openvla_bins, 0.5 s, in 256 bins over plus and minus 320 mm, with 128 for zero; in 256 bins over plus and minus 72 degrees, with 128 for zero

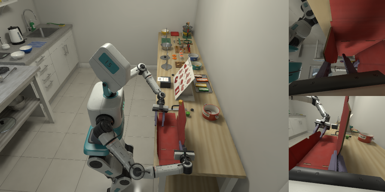R 265 341 1367, 4 -33 94, 100 4 -2, 3. L 119 233 1522, -10 90 -42, 99 13 5, 46. Base. Camera 1166, 0 -80 -61

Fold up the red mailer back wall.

128 128 128 128 128 128 0 144 126 125 137 134 122 91 128 128 128
